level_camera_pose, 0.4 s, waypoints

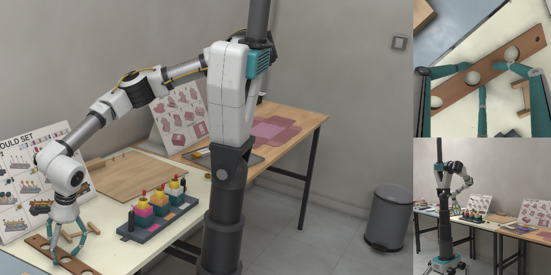R -355 889 1290, -11 98 15, 15 -13 98, 53, tips 0 -34 200, 27 15 200, -29 18 200. Base. Camera 1705, 3 35 94, 100 -9 0
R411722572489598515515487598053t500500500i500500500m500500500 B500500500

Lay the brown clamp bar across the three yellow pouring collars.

R411723573489598516515486598035t500507499i495498498m506494498 B500499500
